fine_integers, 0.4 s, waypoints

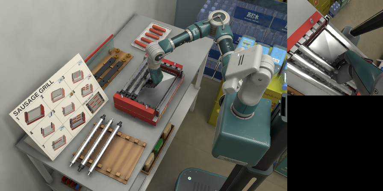R 475 -292 109, 62 -9 -78, -77 11 -62, 19, tips 15 29 124, 21 63 126, 4 63 126, -12 62 122, -28 59 109. Base. Camera 214 621 1196, 18 -58 -79, -95 -30 1
47528,-29217,10895,-17118,19770,-6942,1932,1500,2907,12419,2090,6344,12571,367,6334,12565,-1237,6234,12202,-2792,5906,10949,0,0,0

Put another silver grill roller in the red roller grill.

47584,-29211,10162,-17105,19761,-6942,440,1459,3392,12325,2085,6033,12569,365,6228,12563,-1281,6108,12177,-2788,5964,10957,-55,-55,-7
